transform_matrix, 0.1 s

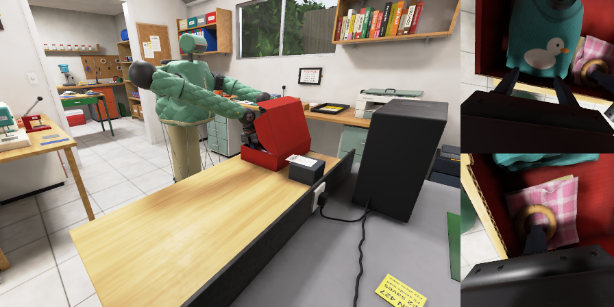R 792 -184 22, 18 14 -97, 98 -2 18, 0. L 769 -20 76, 23 0 -97, -2 -100 0, 70. Base. Camera 1409 -1026 468, -63 67 -39, 73 68 -2
right matrix: -0.003 0.984 0.177 0.792 0.990 -0.022 0.137 -0.184 0.139 0.175 -0.975 0.022; gripper: 0.000
left matrix: 0.974 -0.016 0.226 0.769 -0.016 -1.000 -0.001 -0.020 0.226 -0.003 -0.974 0.076; gripper: 0.070
base: 0.000 0.000 0.000

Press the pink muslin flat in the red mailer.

right matrix: -0.003 0.984 0.177 0.792 0.990 -0.022 0.138 -0.184 0.140 0.176 -0.974 0.022; gripper: 0.002
left matrix: 0.974 -0.016 0.225 0.768 -0.016 -1.000 -0.001 -0.020 0.225 -0.003 -0.974 0.076
